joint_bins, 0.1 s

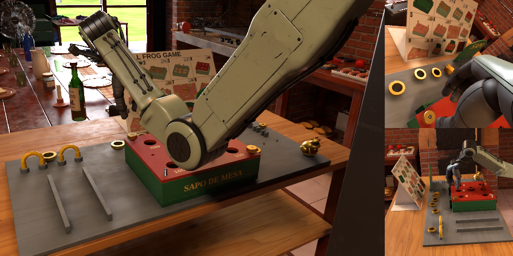R joints -32 30 96 -40 -112 58, 631 208 185, 0 0 -100, 69 -72 0, 39, tips 19 27 149, 31 86 150, 8 85 150, -13 48 80. Torso joints 793. Base. Camera -285 308 522, 88 -27 -39, -28 -96 3

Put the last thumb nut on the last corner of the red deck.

128 128 127 128 129 128 87 128 128 128 128 128 128 128 128 128 128 128 128 121 128 128 128
